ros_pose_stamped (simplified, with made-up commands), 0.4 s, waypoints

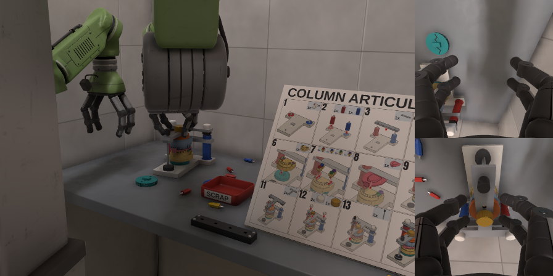R 589 -1 119, 26 -3 -97, 13 99 0, 46, tips 18 -31 147, 18 31 147, -18 31 147, -18 -31 146. L 503 153 126, 0 0 -100, 14 99 0, 74, tips 18 45 147, 18 -45 146, -18 -45 147, -18 46 147. Base. Camera -383 -356 364, 93 26 -25, 27 -96 1
right_pose: {position: {x: 0.5890, y: -0.0007, z: 0.1189}, orientation: {x: 0.065, y: 0.989, z: -0.009, w: 0.132}}
right_gripper: {position: 0.0461}
right_thumb: {thumb_x: 0.0180, thumb_y: -0.0314, thumb_z: 0.1470}
right_index: {index_x: 0.0184, index_y: 0.0307, index_z: 0.1467}
right_middle: {middle_x: -0.0184, middle_y: 0.0306, middle_z: 0.1466}
right_ring: {ring_x: -0.0184, ring_y: -0.0308, ring_z: 0.1463}
left_pose: {position: {x: 0.5025, y: 0.1534, z: 0.1263}, orientation: {x: 0.070, y: 0.998, z: -0.001, w: 0.002}}
left_gripper: {position: 0.0737}
left_thumb: {thumb_x: 0.0181, thumb_y: 0.0448, thumb_z: 0.1465}
left_index: {index_x: 0.0184, index_y: -0.0449, index_z: 0.1465}
left_middle: {middle_x: -0.0184, middle_y: -0.0453, middle_z: 0.1467}
left_ring: {ring_x: -0.0184, ring_y: 0.0456, ring_z: 0.1466}
base: {forward: 0.0000, left: 0.0000, turn_left: 0.000}

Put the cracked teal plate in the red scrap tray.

right_pose: {position: {x: 0.5700, y: -0.0531, z: 0.1408}, orientation: {x: 0.064, y: 0.992, z: -0.007, w: 0.112}}
right_gripper: {position: 0.0548}
right_thumb: {thumb_x: 0.0180, thumb_y: -0.0354, thumb_z: 0.1470}
right_index: {index_x: 0.0184, index_y: 0.0350, index_z: 0.1467}
right_middle: {middle_x: -0.0184, middle_y: 0.0359, middle_z: 0.1466}
right_ring: {ring_x: -0.0184, ring_y: -0.0359, ring_z: 0.1463}
left_pose: {position: {x: 0.4372, y: 0.1763, z: 0.1257}, orientation: {x: 0.070, y: 0.998, z: 0.000, w: 0.001}}
left_gripper: {position: 0.0739}
left_index: {index_x: 0.0184, index_y: -0.0452, index_z: 0.1465}
left_middle: {middle_x: -0.0184, middle_y: -0.0450, middle_z: 0.1467}
left_ring: {ring_x: -0.0184, ring_y: 0.0452, ring_z: 0.1466}
base: {forward: 0.0001, left: 0.0000, turn_left: 0.000}
